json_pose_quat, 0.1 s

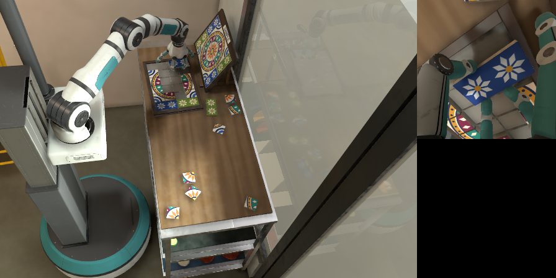R 526 524 67, -1 8 -100, 11 -99 -9, 53, tips 0 -34 147, 94 -31 143, 20 28 147, -20 29 146, -96 -31 142. Base. Camera 300 -886 1539, 17 52 -83, 98 -18 9
{"arm": {"position": [0.526, 0.524, 0.067], "rotation": [0.043, -0.998, -0.056, 0.005], "gripper": 0.053, "thumb": [0.000, -0.034, 0.147], "index": [0.094, -0.031, 0.143], "middle": [0.020, 0.028, 0.147], "ring": [-0.020, 0.029, 0.146], "little": [-0.096, -0.031, 0.142]}, "base": [0.000, 0.000, 0.000]}

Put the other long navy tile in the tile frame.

{"arm": {"position": [0.520, 0.548, 0.058], "rotation": [0.051, -0.998, -0.031, 0.002], "gripper": 0.039, "thumb": [0.000, -0.029, 0.145], "middle": [0.018, 0.023, 0.145], "ring": [-0.019, 0.026, 0.145]}}
